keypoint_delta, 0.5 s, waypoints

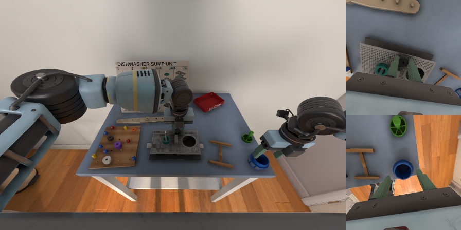R 345 406 190, 0 100 0, 100 0 -1, 68. L 22 425 312, 0 100 0, 100 0 3, 24. Base. Head 0 46. Camera 488, 0 72 69, 100 0 0

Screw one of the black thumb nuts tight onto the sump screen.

R500500500500499500500500500 L499500499478500467524500537 B500500500 E500500
